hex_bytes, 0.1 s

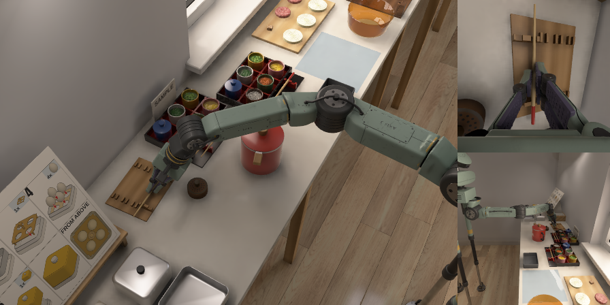R -199 1213 820, -46 89 -4, -82 -41 40, 6. Base. Camera 1247, 0 79 61, 100 -1 0

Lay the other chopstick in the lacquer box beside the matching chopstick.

7EE82575B800800800FFF800800800
